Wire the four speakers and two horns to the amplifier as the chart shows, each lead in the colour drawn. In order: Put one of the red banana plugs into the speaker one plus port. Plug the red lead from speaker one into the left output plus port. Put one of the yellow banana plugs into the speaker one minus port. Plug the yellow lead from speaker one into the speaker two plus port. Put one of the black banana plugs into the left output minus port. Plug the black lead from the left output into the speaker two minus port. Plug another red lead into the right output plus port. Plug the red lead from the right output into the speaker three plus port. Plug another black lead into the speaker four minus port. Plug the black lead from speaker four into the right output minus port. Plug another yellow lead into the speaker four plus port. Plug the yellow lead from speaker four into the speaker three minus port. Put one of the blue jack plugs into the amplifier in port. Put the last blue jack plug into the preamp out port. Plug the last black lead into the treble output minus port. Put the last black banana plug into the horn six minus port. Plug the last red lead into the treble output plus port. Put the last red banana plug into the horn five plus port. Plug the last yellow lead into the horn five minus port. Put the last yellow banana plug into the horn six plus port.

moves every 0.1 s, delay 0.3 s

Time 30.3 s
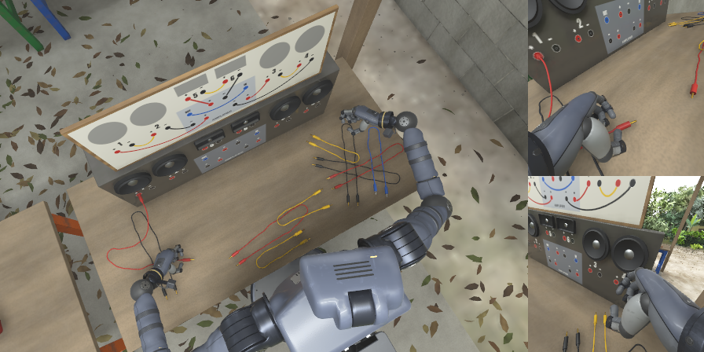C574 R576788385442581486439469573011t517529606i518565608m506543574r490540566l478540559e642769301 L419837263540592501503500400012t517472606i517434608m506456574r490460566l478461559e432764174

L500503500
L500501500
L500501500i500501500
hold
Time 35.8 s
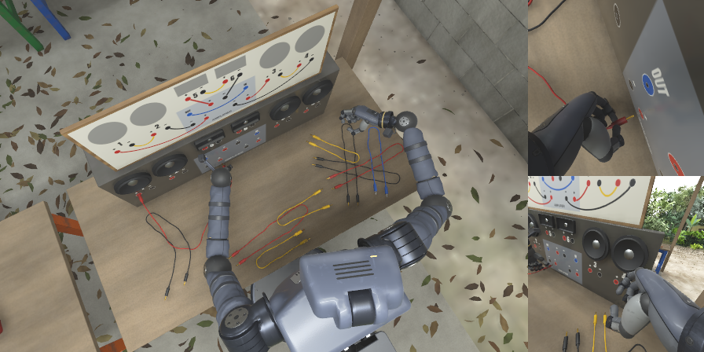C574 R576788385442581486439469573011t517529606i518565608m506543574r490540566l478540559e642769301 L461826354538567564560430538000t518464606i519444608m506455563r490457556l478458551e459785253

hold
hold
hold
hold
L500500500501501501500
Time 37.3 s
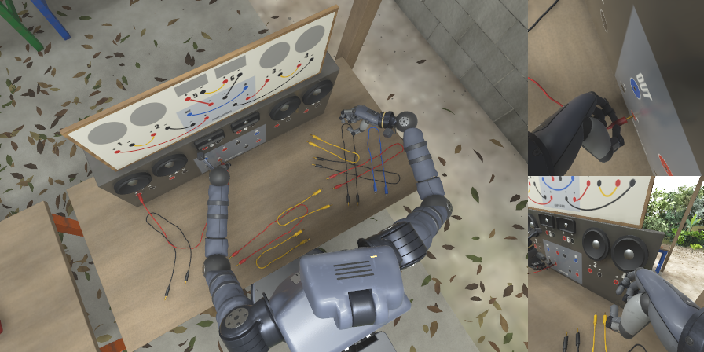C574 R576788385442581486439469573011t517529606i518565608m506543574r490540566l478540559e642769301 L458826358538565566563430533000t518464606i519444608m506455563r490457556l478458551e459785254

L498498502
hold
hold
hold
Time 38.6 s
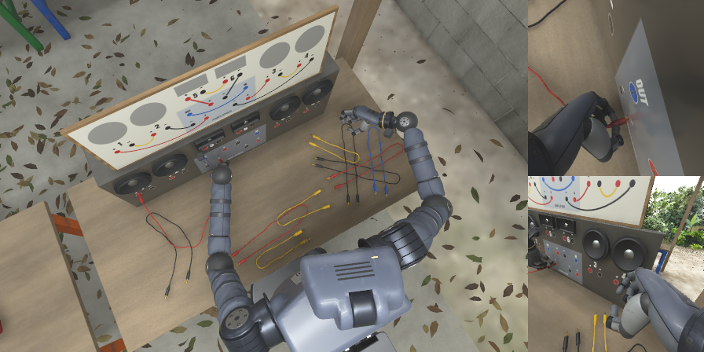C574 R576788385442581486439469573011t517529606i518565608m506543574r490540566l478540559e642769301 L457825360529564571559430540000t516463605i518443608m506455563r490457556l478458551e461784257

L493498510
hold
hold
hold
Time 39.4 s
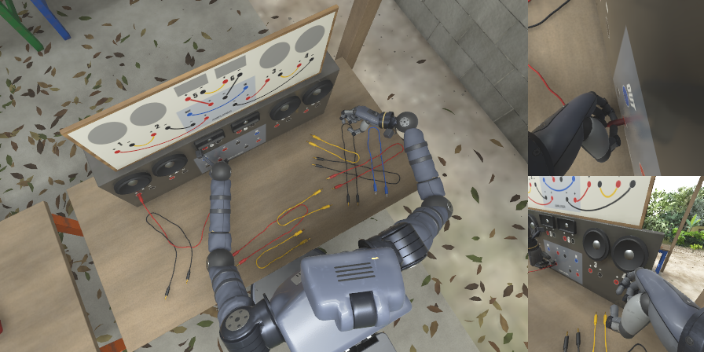C574 R576788385442581486439469573011t517529606i518565608m506543574r490540566l478540559e642769301 L456824361528565570558430541000t513462605i518442608m506455563r490457556l478458551e461782259

L501500499500502501500t504510502i499492499m500501505r500502507l501502507
L501500498t503511503i499491500m500500506
L501497492500501500500t500505501i499495501r500499503
L503493486500501500500t500501500i500499501
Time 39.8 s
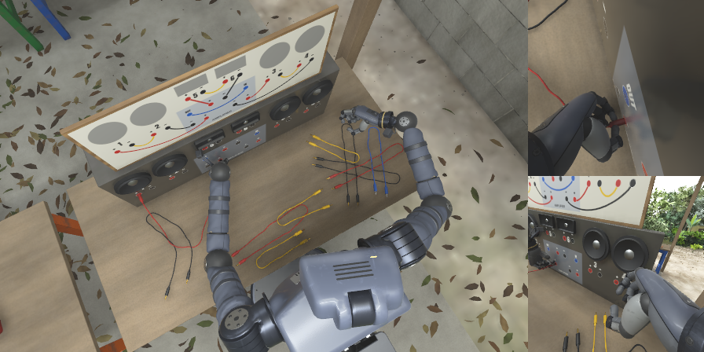C574 R576788385442581486439469573011t517529606i518565608m506543574r490540566l478540559e642769301 L456824361530565570560431539008t518470606i518436607m506457571r490460564l479461557e460783258

L511488476499507502500t499499499
L521485469497513505500
L530487467496520508500i500501500e491506479
L538491470496525510500t500499500e491503484
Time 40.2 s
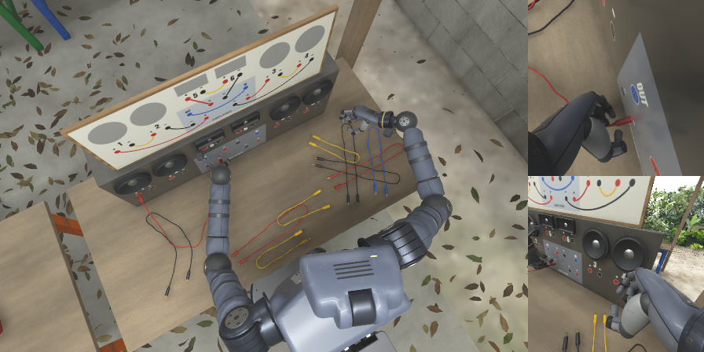C574 R575788385442581486439469573011t517529606i518565608m506543574r490540566l478540559e642769301 L460821353533567567564432536012t518472607i518434608m506457574r490460566l479461559e459785253

L543495474496526510500e495503489
L547497476497525510500e500504493
L549498477498524510500e503503495
L551499479499523510500e505503498
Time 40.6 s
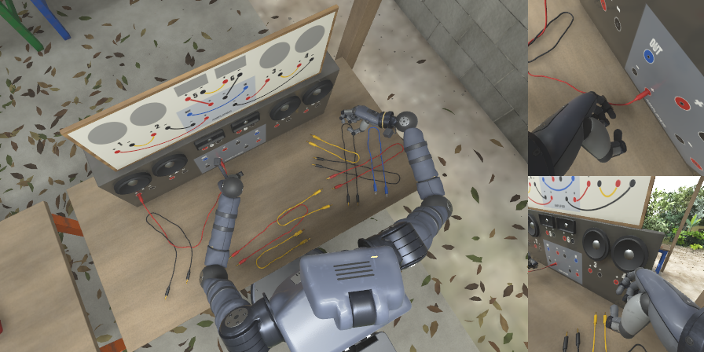C574 R575788385442581486439469573011t517529606i518565608m506543574r490540566l478540559e642769301 L477817340543576549582445513011t517472607i518434608m506457574r490460566l479461559e456788245

L553501480501523509500e508503501
L553502481501523509500e510503502
L554503483502522509500e512503505
L554504484503522508500e514502507
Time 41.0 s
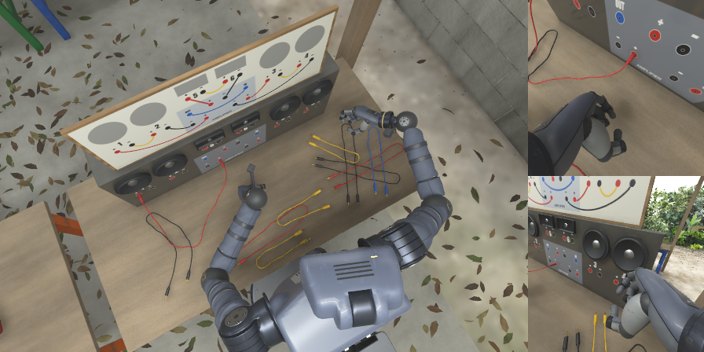C574 R576788385442581486439469573011t517529606i518565608m506543574r490540566l478540559e642769301 L496818331545582535589456487011t517472607i518434608m506457574r490460566l479461559e458789244

L554506485503522508500e514502508
L554507485504523508500e516501509
L553508486505524508500e516500509
L552509487506524508500e515499510
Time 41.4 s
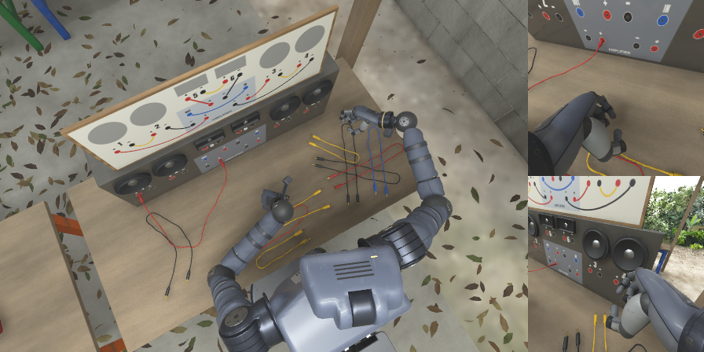C574 R576788385442581486439469573011t517529606i518565608m506543574r490540566l478540559e642769301 L523820323543587522583471453011t517472607i518434608m506457574r490460566l479461559e464790247

L550510488508525508500
L547511490509527507500
L541513492509527506500
L534514493509525505500e501496509
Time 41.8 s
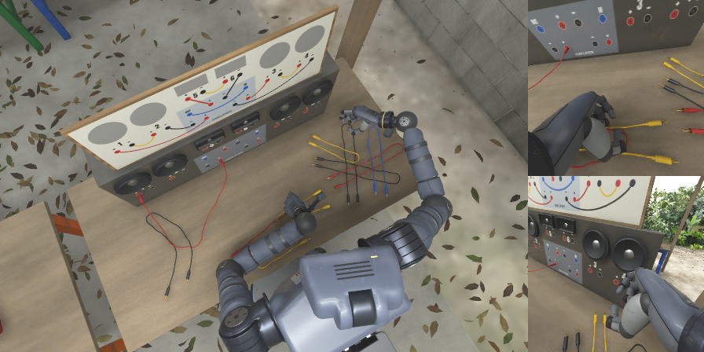C574 R576788385442581486439469573011t517529606i518565608m506543574r490540566l478540559e642769301 L545824317539591516562487423011t517472607i518434608m506457574r490460566l479461559e471790251

L523513495507518503500
L512512497504510501500
L505507499
hold
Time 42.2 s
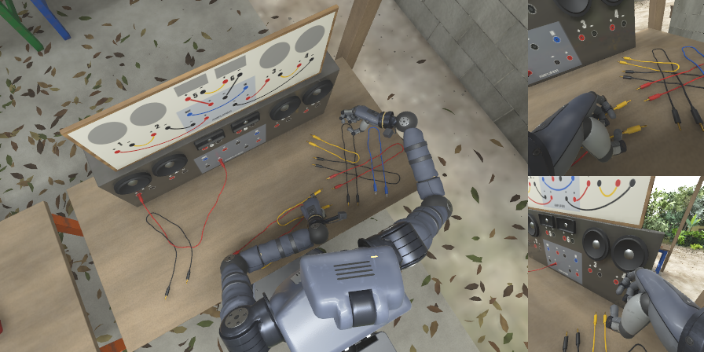C574 R576788385442581486439469573011t517529606i518565608m506543574r490540566l478540559e642769301 L558830315537592514535500406011t517472607i518434608m506457574r490460566l479461559e473789255

L500500500
hold
L500501500
L503507502500501500500
L506513503
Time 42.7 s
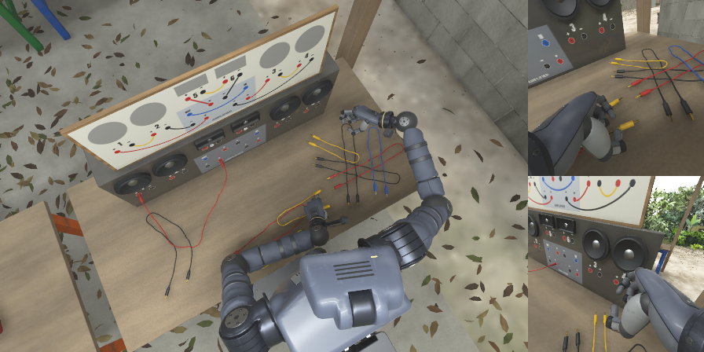C574 R576788385442581486439469573011t517529606i518565608m506543574r490540566l478540559e642769301 L559831314538591514534501406011t517472607i518434608m506457574r490460566l479461559e473789254

L507516504e511504495
L507515504e513507490
L504511502e510507488
L501508500e506506489
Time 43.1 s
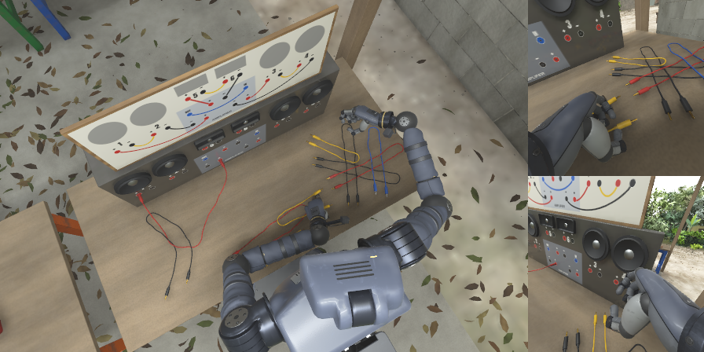C574 R576788385442581486439469573011t517529606i518565608m506543574r490540566l478540559e642769301 L561836315538592514533500406011t517472607i518434608m507457574r490460566l479461559e476790254

L499505500500500500500e504505491
L500504499e503504492
Le502503495
hold
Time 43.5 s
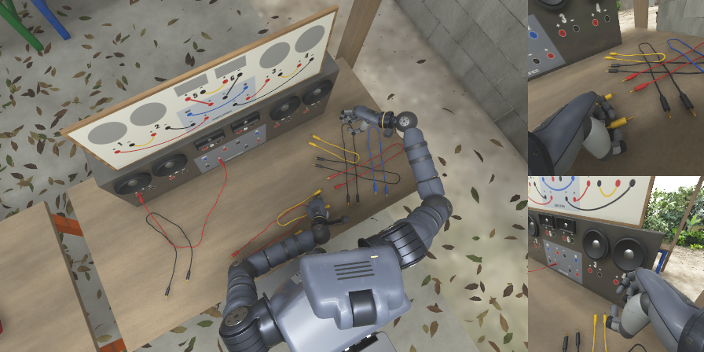C574 R576788385442581486439469573011t517529606i518565608m506543574r490540566l478540559e642769301 L562840316538591514533500406011t517471606i518434608m507457574r490460566l479461559e479792249

hold
Lt500501501
Lt500497501i500504500
L499501500t500496500i501505500
L499500500
Lt500497500i501505500
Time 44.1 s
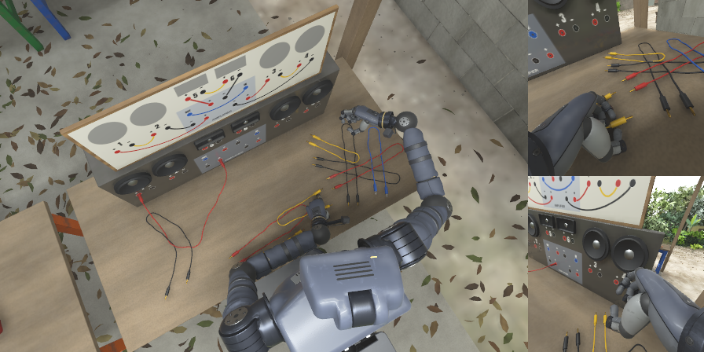C574 R575788385442581486439469573011t517529606i518565608m506543574r490540566l478540559e642769301 L562840316538591514533500406010t518471606i518435608m507457574r490460566l479461559e480793248

Li500505500
Lt500498500i500505500
Lt500497500i500501500
Lt501493496i502508495m500500499r500500499l500499499
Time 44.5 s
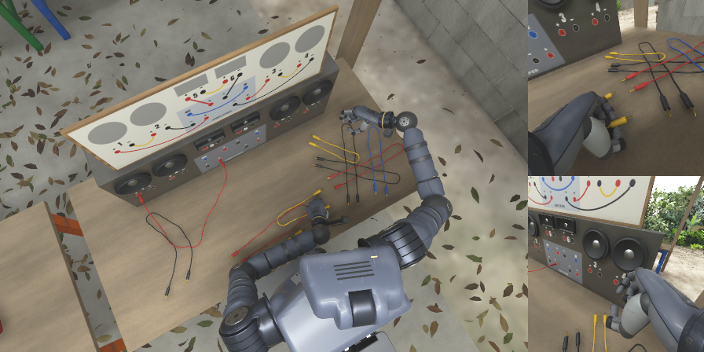C574 R576788385442581486439469573011t517529606i518565608m506543574r490540566l478540559e642769301 L562840316538592513533500406003t518467606i519441608m507457574r490460566l479461559e480793248

Lt502483490i504516489m500500497r500500497l500500498
Lt502480487i504520485l501500497
Lt501485491i503515490m500500497r500500497l501500497
Lt501488494i503513493m500500497r500500497
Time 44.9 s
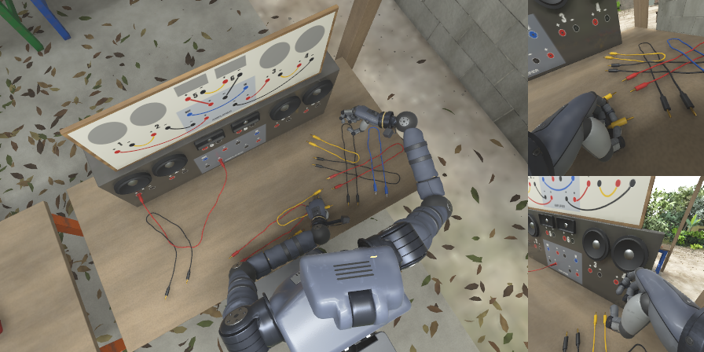C574 R576788385442581486439469573011t517529606i518565608m506543574r490540566l478540559e642769301 L562840316538592514533500406000t518465605i519444607m507457573r490459565l479461558e480793248

Lt501490495i502512494m500500497l500500498
L500498499m500500497r499500497l500500498
L498493499500499500500m500500497l500500498
L494488499499497499500m500500497r500499497l500499498
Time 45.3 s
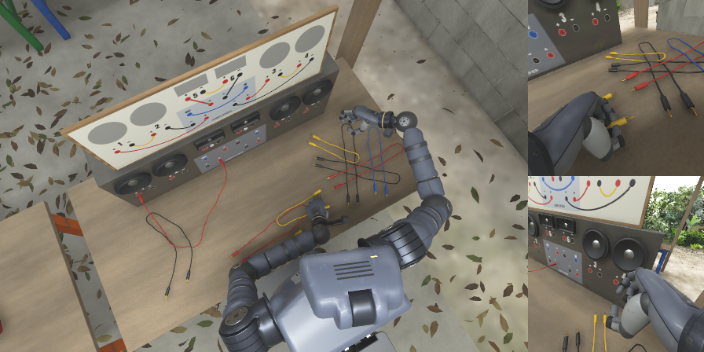C574 R576788385442581486439469573011t517529606i518565608m506543574r490540566l478540559e642769301 L562840316538592514533500406000t518464606i519444607m507457570r491460561l479461556e480793248

L483482497499490499500
L471478495499482499500m500500497r500499498l500499498
L458477493498478498500t503487493i499512493e488504484
L448478492498476498500t503485491i499514491m500499498r499499499l500499499e482503482
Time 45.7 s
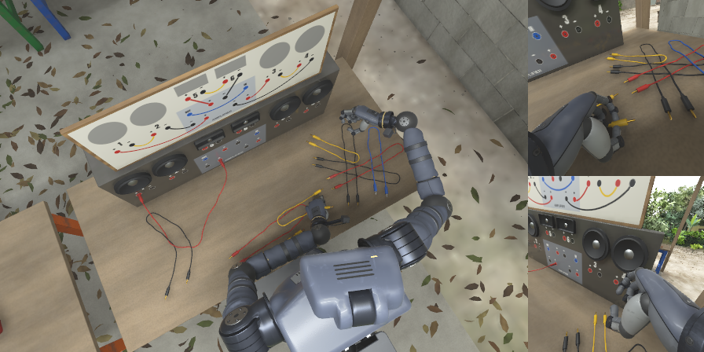C574 R576788385442581486439469573011t517529606i518565608m506543574r490540566l478540559e642769301 L558835315538591515539499408000t517465606i523445608m507457566r490459558l479460553e478794246

L442481492498476498500t503482489i501516489l500499499e479502480
L440484492499477498500t503480487i504518487m500499499r500499499e477501479
L439486492499479498500t503478486i505520485r500499499e475500479
L439487493499481498500t503476484i505522483r500499499e474498480
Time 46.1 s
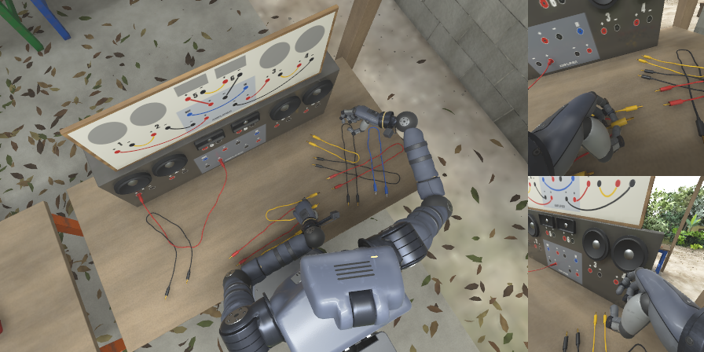C574 R576788385442581486439469573011t517529606i518565608m506543574r490540566l478540559e642769301 L537826313534591525568495427000t518465606i519444608m507456563r490458557l478459551e471795238

L438488493499481498500e474496480
L437489494499482499500e474494480
L437491494500482499500e474492480
L437492494500482498500e474491481
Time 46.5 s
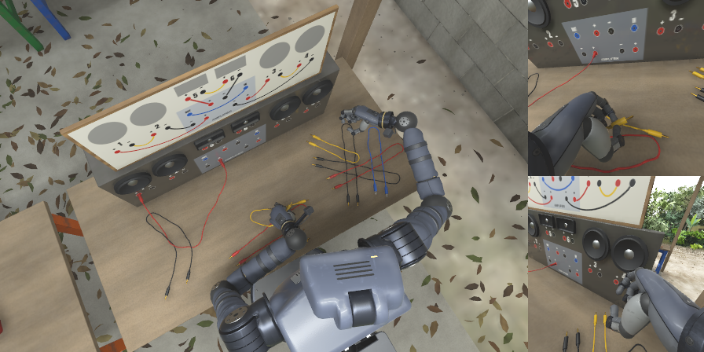C574 R576788385442581486439469573011t517529606i518565608m506543574r490540566l478540559e642769301 L514820310529590532584492446000t518464606i519444608m507455563r490457556l478459551e460794229

L437492495500483498500t503480487i505520486m500499499l500499500e475490482
L438492496500484498500t502484490i504516489m500499498r500499498l500499499e477489484
L438493497500483499500t502489493i503512492e479488485
L438493498500483499500t501490494i502511493r500499499e481488487
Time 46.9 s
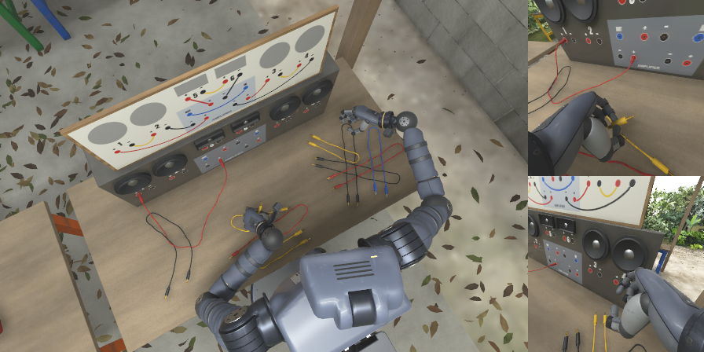C574 R576788385442581486439469573011t517529606i518565608m506543574r490540566l478540559e642769301 L483816308522589539596488473000t518464606i519444608m507455562r490457556l478458551e449790221

L437494499500483498500m500500501r500500501e482488489
L437495500501482498500e484489492
L438495501501482499500e486490496
L438496502501481499500e489491500
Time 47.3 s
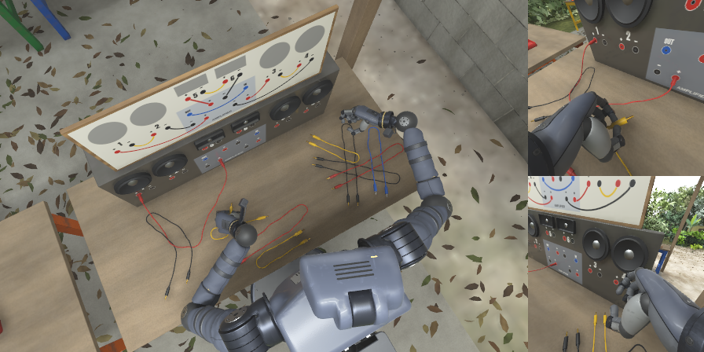C574 R576788385442581486439469573011t517529606i518565608m506543574r490540566l478540559e642769301 L456813307514589544599486498001t518465606i524445608m507454561r490456555l478458550e440785215

L438497504501480498500e491493506
L439497507501480498500t504487493i495511493l501501501e493494512
L440498511501480498500e495495519
L443499514501480499500t505485491i497514490e497495525
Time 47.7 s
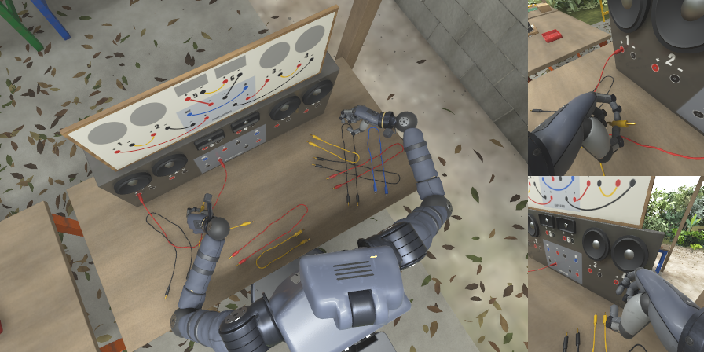C574 R575788385442581486439469573011t517529606i518565608m506543574r490540566l478540559e642769301 L432811308505588547596483522000t517465606i526446607m507454562r490457555l478458550e435781215

L450501519501486500500t505482489i502516489e497494527
L459502522501493500500t504480487i503518487e496493526
L473503519t503478486i504520486
L486502513t502476484i505521484
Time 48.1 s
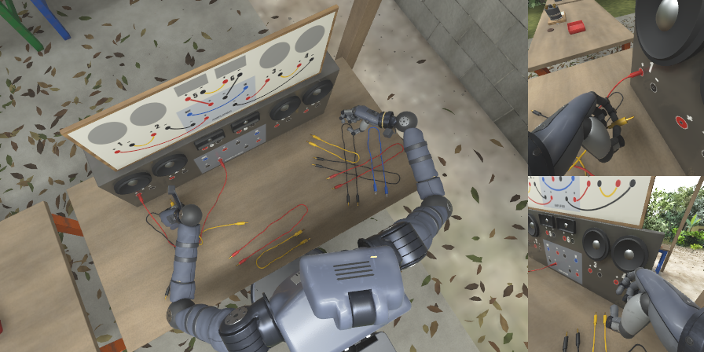C574 R575788385442581486439469573011t517529606i518565608m506543574r490540566l478540559e642769301 L406811313493587548585480548000t519465606i519445608m507454562r490457556l478458551e433779224

L496501507
L500500502t502480488i505519487
Lt501484491i503515490m500500499r500499498l500499499
Lt501489494i503512493
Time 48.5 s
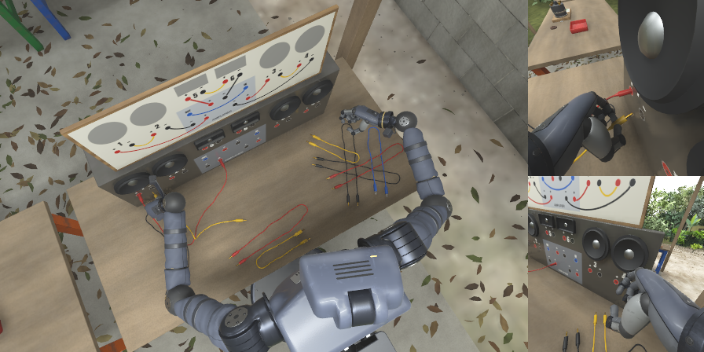C574 R575788385442581486439469573011t517529606i518565608m506543574r490540566l478540559e642769301 L396812320492587549583479551000t520464605i519444608m507454562r490457556l478458551e432777231

Lt500490495i502510494r500500499
Lm500500501l500500501
hold
hold
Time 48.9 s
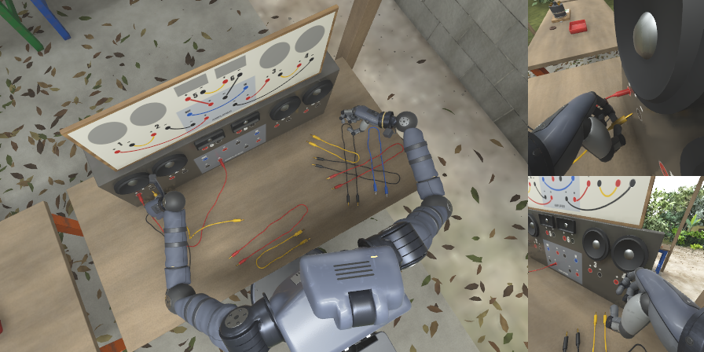C574 R576788385442581486439469573011t517529606i518565608m506543574r490540566l478540559e642769301 L396812320492587549584479551000t520465606i519444608m507454561r490456554l478458549e432777231

hold
hold
L500500501500501500500
L500501503501504501500
L500501504501505501500
